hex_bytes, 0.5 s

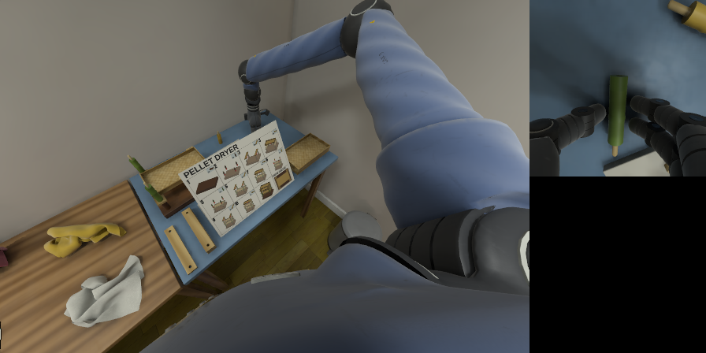R -58 678 800, 0 100 0, 25 0 -97, 30, tips 0 -27 176, 15 25 178, -15 25 178. Base. Camera 1480, 0 80 60, 100 0 0

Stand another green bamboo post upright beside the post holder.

6E87F97F6800800800CE280080F7FC8008008018007FF800800800800
